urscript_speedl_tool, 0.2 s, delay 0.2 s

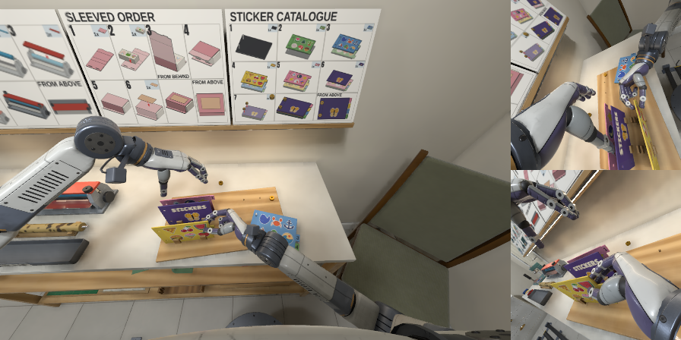R -154 521 259, -96 26 -9, -10 -1 100, 11, tips 15 34 125, 24 60 125, 6 60 125, -10 40 66, -21 39 59. L -207 390 317, 0 100 0, -89 0 -45, 96, tips 15 12 123, 21 -106 124, 4 -106 125, -13 -107 122, -28 -104 102. Base. Head -3 45. Camera 622, 0 71 70, 100 0 0

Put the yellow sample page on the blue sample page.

speedl(in_tool([0.000, 0.000, 0.000, 0.00, 0.00, 0.00]), a=5) # right
rq_move(255) # right
set_thumb([0.000, 0.021, 0.000]) # right
set_index([0.000, -0.018, 0.000]) # right
set_middle([0.000, -0.023, 0.000]) # right
set_ring([0.000, 0.000, 0.000]) # right
set_little([0.000, 0.000, 0.000]) # right
speedl(in_tool([0.000, 0.000, 0.000, 0.00, 0.00, 0.00]), a=5) # left
rq_move(0) # left
set_thumb([0.000, 0.000, 0.000]) # left
set_index([0.000, 0.000, 0.000]) # left
set_middle([0.000, 0.000, 0.000]) # left
set_ring([0.000, 0.000, 0.000]) # left
set_little([0.000, 0.000, 0.000]) # left
set_base([0.000, 0.000, 0.00])
set_head([0.00, 0.00])
